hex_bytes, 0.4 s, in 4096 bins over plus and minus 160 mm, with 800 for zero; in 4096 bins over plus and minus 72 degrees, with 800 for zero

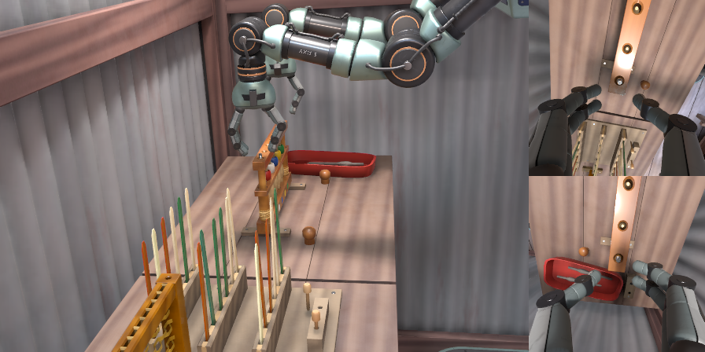R 17 394 1555, 0 100 -3, -100 0 0, 42, tips 0 -30 145, 12 29 147, -12 29 147. L -42 393 1242, 0 100 4, 100 0 -1, 42, tips 0 30 146, 12 -29 147, -12 -29 147. Base. Camera 613, -2 35 94, 100 7 0

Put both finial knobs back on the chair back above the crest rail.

7ED8017C580D7DC48AAB28008008008008008008008008007E87FA7BD80C7D54B7AA9800800800800800800800800800800800800
